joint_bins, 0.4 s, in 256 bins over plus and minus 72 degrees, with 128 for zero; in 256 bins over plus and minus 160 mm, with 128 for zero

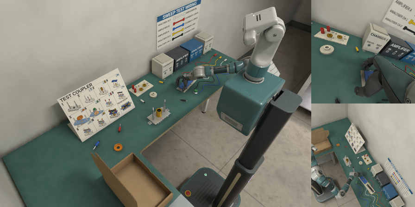R joints 37 53 -64 96 25 -47 78, 565 -216 57, 7 23 -97, 96 -28 0, 64, tips 15 9 124, 24 88 125, 6 89 125, -10 40 65, -21 39 59. Torso joints 806. Base. Camera -156 728 1113, 50 -48 -72, -69 -72 0

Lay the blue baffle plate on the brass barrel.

140 133 118 118 150 141 85 183 128 128 128 128 128 128 128 127 128 128 128 128 128 128 128 128 128 128 128
